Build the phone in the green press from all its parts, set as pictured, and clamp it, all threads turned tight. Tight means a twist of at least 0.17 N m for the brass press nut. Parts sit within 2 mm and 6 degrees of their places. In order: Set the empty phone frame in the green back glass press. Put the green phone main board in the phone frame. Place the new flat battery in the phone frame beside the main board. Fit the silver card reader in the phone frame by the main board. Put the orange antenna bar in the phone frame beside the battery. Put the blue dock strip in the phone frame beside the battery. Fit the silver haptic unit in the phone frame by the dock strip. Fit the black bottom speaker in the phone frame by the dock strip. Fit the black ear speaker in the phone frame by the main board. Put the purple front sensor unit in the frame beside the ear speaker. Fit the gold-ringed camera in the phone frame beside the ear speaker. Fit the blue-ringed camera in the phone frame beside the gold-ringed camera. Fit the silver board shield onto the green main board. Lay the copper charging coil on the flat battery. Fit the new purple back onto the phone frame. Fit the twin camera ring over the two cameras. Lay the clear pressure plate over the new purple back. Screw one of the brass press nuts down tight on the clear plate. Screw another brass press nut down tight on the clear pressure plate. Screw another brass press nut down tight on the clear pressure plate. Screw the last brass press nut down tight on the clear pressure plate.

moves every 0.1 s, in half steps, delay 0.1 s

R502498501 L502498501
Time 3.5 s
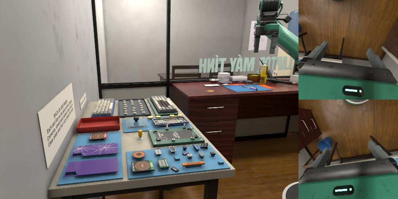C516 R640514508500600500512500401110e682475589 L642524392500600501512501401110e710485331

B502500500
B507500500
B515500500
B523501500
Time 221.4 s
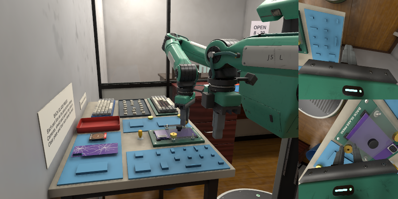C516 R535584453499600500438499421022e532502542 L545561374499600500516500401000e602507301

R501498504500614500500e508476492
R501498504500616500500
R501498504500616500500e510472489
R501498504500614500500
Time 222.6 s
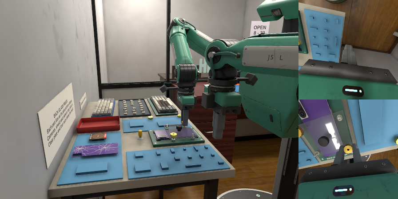C516 R535584453499600500504500600022e539484534 L545561374499600500516500401000e602507301

R501498504500614500500
R501498504500612500500
R501498504500600500500
R501498504500584500500
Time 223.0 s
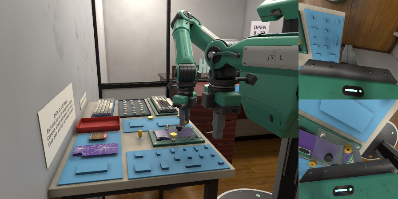C516 R535584453499600500575501566022e544476529 L545561374499600500516500401000e602507301

R501498504500550500500
hold
hold
hold
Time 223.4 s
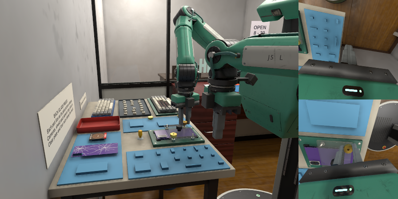C516 R535584453499600499591501540022e547472526 L545561374499600500516500401000e602507301

R501498504500454500510e488514509
R501498504500406500508
R501500504500386500500
R501500502500384500500
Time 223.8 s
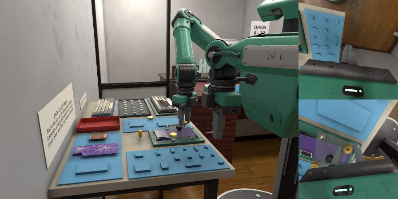C516 R535584453499600500567501574030e545475528 L545561374499600500516500401000e602507301

R502498499501384502500
R502498501500384500500e480538520
R502498501500384500500
R502498501498386501500
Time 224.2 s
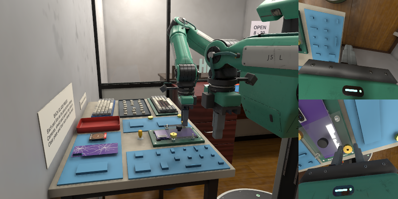C516 R535584453499600500489500599030e540484534 L545561374499600500516500401000e602507301

R502500501498384501500e484536517
R501500502500386500500
R502498501500384500500
R502498499500386500500e487532512
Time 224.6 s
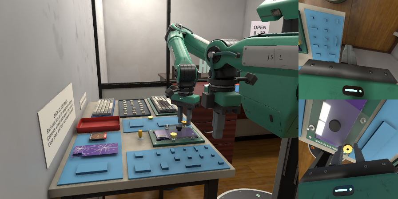C516 R535584453499600500419499559030e537491538 L545561374499600500516500401000e602507301

R502500501500386500500
R502498501500384500500e490526509
R502498501500384500500
R502498501500384500500e490526509
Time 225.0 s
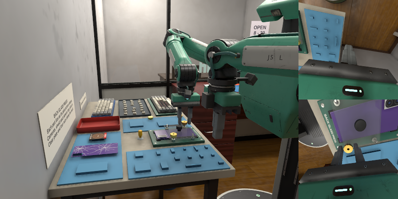C516 R535584453499600500402499479030e534497540 L545561374499600500516500401000e602507301

R501500502500386500500
R501500502500386500500e491524506
R501498502500384500500
R502498501500386500500e493522506
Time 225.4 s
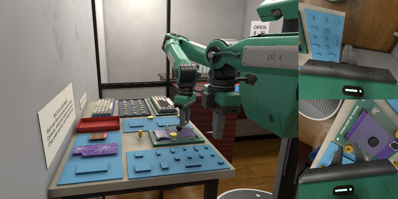C516 R535584453499600500450500414030e532502542 L545561374499600500516500401000e602507301

R502498501500386500500
R502500501500384500500e494520502
R502498499500384500500
R501498502500386500500
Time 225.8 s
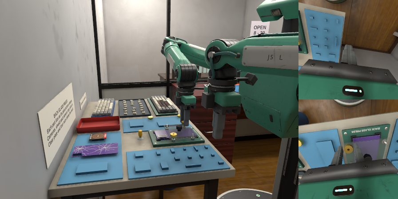C516 R535584453499600500531500405030e531507543 L545561374499600500516500401000e602507301

R501498502500386500500e495520505
R501500502500394500500
R502498501500430500500
R502498501500480500483
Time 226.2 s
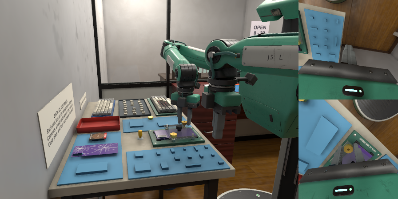C516 R535584453499600500589501454030e530511544 L545561374499600500516500401000e602507301

R502498501500542500500e501490498
R502500501500590500500
R501500502500612500500
R501500502500616500500e505482495
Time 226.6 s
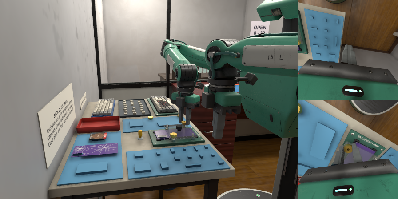C516 R535584453499600500566501424022e530510544 L545561374499600500516500401000e602507301

R501500502500616500500
R501500502500614500500
R501500502500614500500e505480495
R501500502500616500500
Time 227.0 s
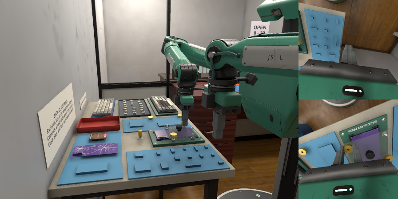C516 R535584453499600500488500401022e531506543 L545561374499600500516500401000e602507301

R501500502500616500500e507476494
R501500504500616500500
R501500504500616500500
R501500504500616500500e508474492
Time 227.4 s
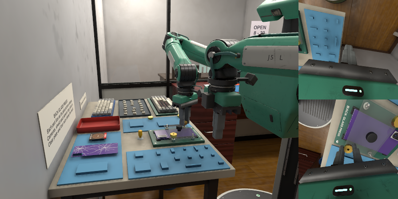C516 R535584453499600500418499442022e533501542 L545561374499600500516500401000e602507301

R501500504500616500500
R501500504500616500500
R501500504500614500500e511472487
R501500504502614499500
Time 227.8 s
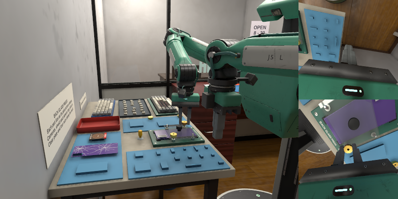C516 R535584453499600499403499522022e534496540 L545561374499600500516500401000e602507301

R502500506502616499500
R502500506500616500500
R502500506500614500500e514468482
R503500505500616500500
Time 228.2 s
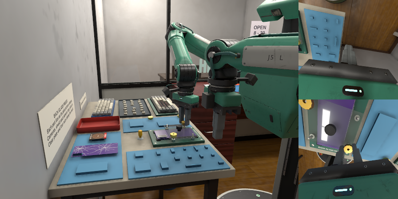C516 R535584453499600499451500587022e537490537 L545561374499600500516500401000e602507301

R503500503502616499500
R503500503502614499500
R503500503500614500500e522462473
R501500504500614500500
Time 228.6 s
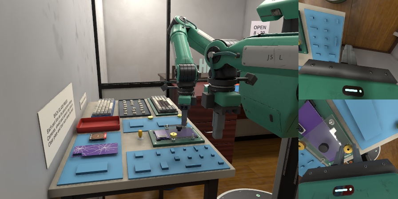C516 R535584453499600499532501595022e540482533 L545561374499600500516500401000e602507301

R501500504500606500500
R501500504500592500500
R501500504500554500500
R501500504500512500510
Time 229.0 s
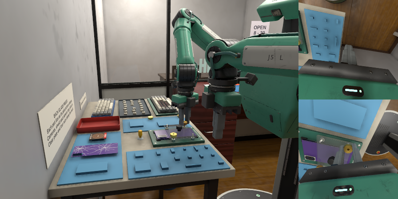C516 R535584453499600499586501551022e545475528 L545561374499600500516500401000e602507301

R501500504502456499508
R502498501500410500500
R502498501500390500500e474538526
R502498501500386500500
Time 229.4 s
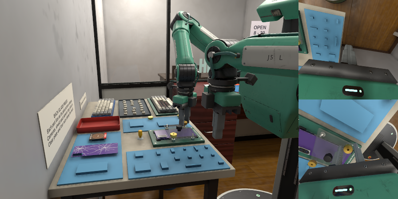C516 R535584453499600500560501580030e543477530 L545561374499600500516500401000e602507301

R502498501500384500500
R501500502500384500500e479540522
R501498502500384500500
R502498499498384501500
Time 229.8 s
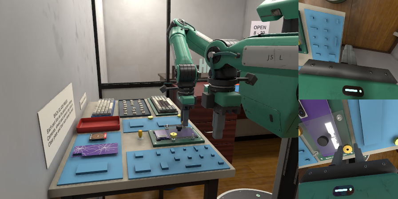C516 R535584453499600500481500598030e539485535 L545561374499600500516500401000e602507301

R502498501498386501500e485534514
R502500501500386500500
R502498501500384500500
R501500502500384500500e489530511
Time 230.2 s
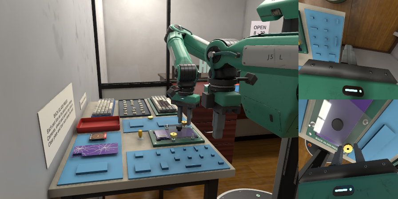C516 R535584453499600500414499552030e536492538 L545561374499600500516500401000e602507301

R501498502500384500500
R502498499500386500500
R502500501500386500500e490528509
R501500502498384501500
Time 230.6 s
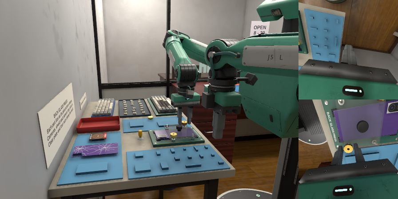C516 R535584453499600500404499471030e534499541 L545561374499600500516500401000e602507301

R502498501500384500500e492524508
R502498501500384500500
R502498501500386500500e493522506
R501500502500386500500
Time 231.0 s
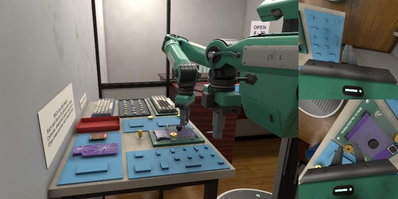C516 R535584453499600500458499409030e532504542 L545561374499600500516500401000e602507301

R502500501500384500500e494520502
R502498499500386500500
R501498502500384500500e495518503
R501498502500392500500
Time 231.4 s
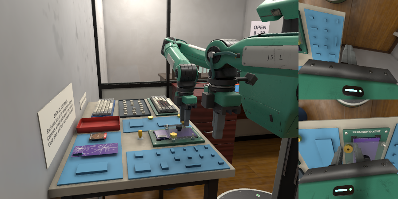C516 R535584453499600500539500408030e531508543 L545561374499600500516500401000e602507301

R501498502500432500500
R502500501500474500500
hold
hold
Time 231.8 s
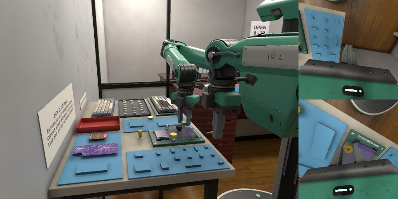C516 R535584453499600500573500431030e530511544 L545561374499600500516500401000e602507301

R502498501501456502500
R502498501501416502500e498510499
R501498502500434500500
R501498502500474500500
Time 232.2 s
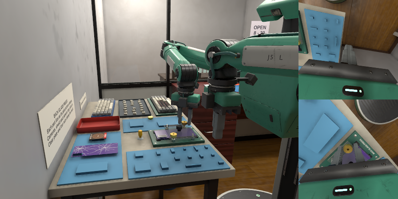C516 R535584453499600500592501462030e530512544 L545561374499600500516500401000e602507301

hold
hold
R501500502500546500488
R501500502500592500500e502488499
